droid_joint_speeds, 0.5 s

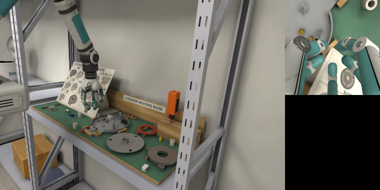R joints -8 32 117 -2 29 -69, 529 63 105, 3 -1 -100, 20 98 -1, 35, tips 0 -25 147, 23 -7 146, 15 21 147, -15 20 147, -24 -8 147. Torso joints 839. Base. Camera -56 -703 451, 77 58 -28, 62 -78 6

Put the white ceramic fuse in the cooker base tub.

[-0.53, 0.17, -0.13, 0.00, 0.00, 0.31, 0.78, 0.000, 0.000, 0.000, 0.000, 0.000, 0.000, 0.000, 0.000, 0.000, 0.000, 0.000, 0.000, 0.000, 0.000, 0.000, 0.000, 0.000, 0.000, 0.000]
